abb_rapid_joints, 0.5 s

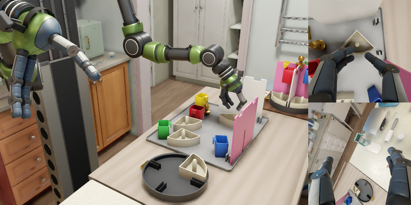R joints 30 18 120 43 -75 119, 631 -431 444, 65 -21 -73, -68 -59 -44, 126, tips 0 -75 146, 12 74 147, -12 74 147. L joints 9 9 86 -3 -52 155, 601 350 107, 5 32 -94, 99 -17 -1, 24, tips 0 21 145, 12 -20 147, -12 -20 147. Torso joints 826. Base. Camera 1049 -656 629, -60 68 -43, 76 65 -3
T_ROB_R: MoveAbsJ [30.0,18.3,120.4,42.8,-75.0,118.6], vmax, fine, tool0;
T_ROB_R: g_MoveTo 126.1;
T_ROB_R: Set_thumb [0.0,-74.9,145.6];
T_ROB_R: Set_index [11.5,73.6,146.7];
T_ROB_R: Set_middle [-11.5,73.6,146.7];
T_ROB_L: MoveAbsJ [8.9,9.4,86.1,-2.7,-52.3,155.3], vmax, fine, tool0;
T_ROB_L: g_MoveTo 23.8;
T_ROB_L: Set_thumb [0.0,21.0,145.4];
T_ROB_L: Set_index [11.5,-20.0,146.7];
T_ROB_L: Set_middle [-11.5,-19.8,146.9];
Set_torso [825.9];
Set_base [0.0,0.0,0.0];

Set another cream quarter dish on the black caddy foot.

T_ROB_R: MoveAbsJ [29.9,18.3,120.4,42.8,-74.9,118.7], vmax, fine, tool0;
T_ROB_L: MoveAbsJ [11.8,9.7,84.4,-1.8,-50.2,153.6], vmax, fine, tool0;
T_ROB_L: g_MoveTo 23.7;
T_ROB_L: Set_thumb [0.0,20.7,145.3];
T_ROB_L: Set_index [11.5,-20.4,146.6];
T_ROB_L: Set_middle [-11.5,-20.7,146.8];
